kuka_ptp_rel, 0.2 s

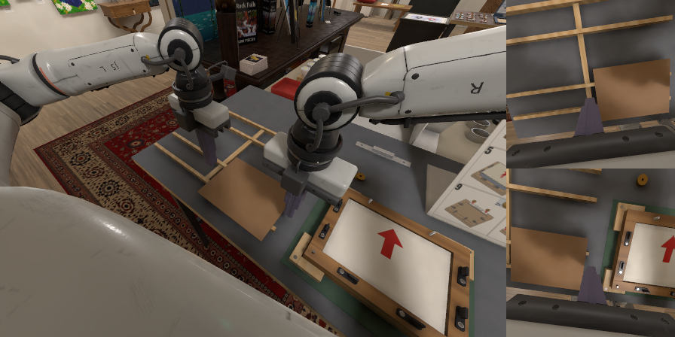R joints 119 3 -109 104 -64 68 102, 341 43 64, 0 0 -100, -20 -98 0, 0. L joints 86 64 -78 119 -86 99 44, 389 277 63, -1 -1 -100, -20 -98 1, 0. Torso joints 306. Base. Camera 139 34 421, 58 28 -77, 44 -90 0

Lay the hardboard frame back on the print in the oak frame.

R: PTP_REL {A1 -0.50, A2 -0.31, A3 -0.50, A4 0.06, A5 -0.59, A6 -0.60, A7 0.30}
L: PTP_REL {A1 -0.76, A2 0.13, A3 -0.34, A4 0.12, A5 -0.76, A6 -0.74, A7 -0.12}
